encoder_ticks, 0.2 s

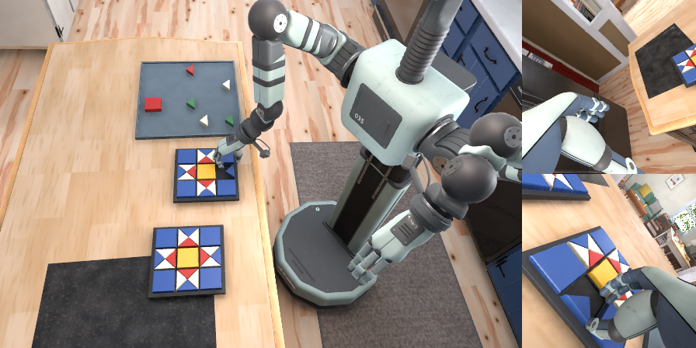R joints 130 8 16 133 38 31 37, 438 -239 50, -2 1 -100, 90 -43 -2, 31, tips 13 18 105, 20 61 106, 5 61 106, -8 34 55. L joints 171 45 45 103 72 -25 -40, 472 279 415, 0 0 -100, -100 0 0, 81, tips 13 10 103, 18 -89 104, 3 -89 105, -11 -90 102. Torso joints 829. Base. Camera 820 349 1021, -38 -42 -82, -82 57 8
3529,2135,2236,3556,2485,2404,2464,31,13,18,105,20,61,106,5,61,106,-8,34,55,3988,2564,2558,3217,2864,1760,1591,81,13,10,103,18,-89,104,3,-89,105,-11,-90,102,829,0,0,2048

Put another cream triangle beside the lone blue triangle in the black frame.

3551,2223,2160,3573,2429,2451,2350,31,13,17,105,20,62,106,5,61,106,-8,34,55,3988,2563,2559,3217,2864,1760,1592,81,13,10,103,18,-89,104,3,-89,105,-11,-90,102,829,0,0,2048
